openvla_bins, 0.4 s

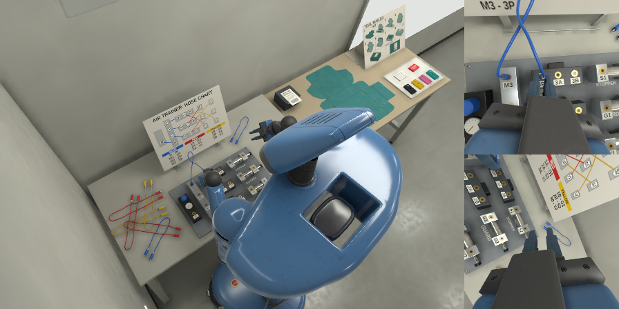R 107 -94 1660, -66 19 73, -27 -96 1, 22. L -133 113 1700, -22 1 98, 94 -28 21, 12. Base. Camera 1586, 4 -53 -85

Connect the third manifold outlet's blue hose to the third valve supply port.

128 128 128 128 128 128 59 127 131 135 130 127 129 0 128 128 128
